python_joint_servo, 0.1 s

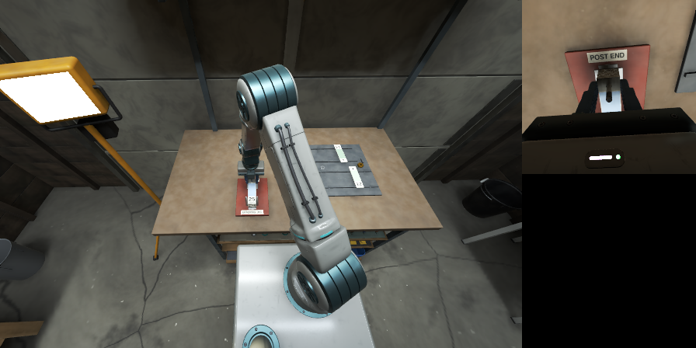R joints -27 44 -6 113 10 24 13, 490 177 66, 0 0 -100, 0 -100 0, 35. Torso joints 553. Base. Camera -3 148 795, 59 -2 -81, -3 -100 0
arm.servo_j([-0.476, 0.760, -0.107, 1.967, 0.183, 0.425, 0.234])
arm.gripper.move(0.035)
torso.move(0.553)
base.move(0.000, 0.000, 0.000)

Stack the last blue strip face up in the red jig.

arm.servo_j([-0.477, 0.762, -0.107, 1.966, 0.183, 0.424, 0.235])
arm.gripper.move(0.045)
